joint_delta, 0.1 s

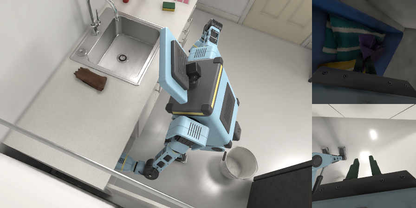R joints -1 91 -38 129 25 -41 61, 171 -414 548, 2 1 -100, 17 -98 0, 30. L joints 52 33 -8 78 36 -56 85, 626 437 589, 59 -4 -81, 80 -7 59, 9. Torso joints 294. Base. Camera 199 672 2173, 7 -43 -90, -95 -31 7

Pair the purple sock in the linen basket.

L517506482483506422507496 B500500500
